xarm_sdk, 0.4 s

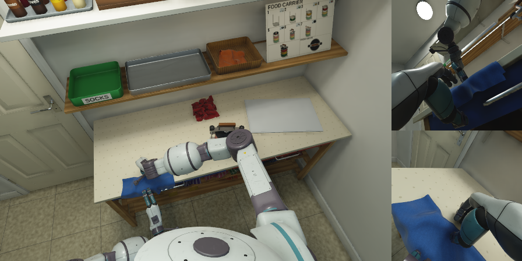R 680 177 821, 0 0 -100, 94 34 1, 35, tips 21 32 153, 30 87 155, 6 87 155. L 544 183 770, 91 16 -38, -37 -7 -93, 94, tips 21 -1 153, 30 -115 155, 6 -115 154. Base. Camera 49 21 2036, 56 -14 -81, -27 -96 -2
right.set_servo_cartesian([679.9, 176.9, 820.7, 179.7, -0.1, 110.0])
right.set_gripper_position(250)
right.move_thumb(21.4, 31.7, 153.1)
right.move_index(29.8, 87.0, 154.9)
right.move_middle(5.7, 87.3, 154.5)
left.set_servo_cartesian([544.4, 183.2, 770.2, -112.1, -0.3, -80.1])
left.set_gripper_position(669)
left.move_thumb(21.1, -1.1, 153.0)
left.move_index(30.1, -115.0, 154.7)
left.move_middle(5.5, -115.2, 154.5)
base.move(0.0, 0.0, 0.0)

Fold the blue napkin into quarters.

right.set_servo_cartesian([679.6, 175.9, 817.4, 179.4, 0.3, 110.0])
right.set_gripper_position(138)
right.move_thumb(22.6, 44.3, 151.3)
right.move_index(29.8, 78.1, 153.5)
right.move_middle(5.7, 81.9, 153.4)
left.set_servo_cartesian([544.8, 183.1, 770.1, -112.1, -0.3, -80.1])
left.set_gripper_position(670)
left.move_thumb(21.1, -0.9, 152.9)
left.move_index(30.1, -115.7, 154.6)
left.move_middle(5.6, -115.0, 154.4)
base.move(-0.1, 0.1, 0.0)
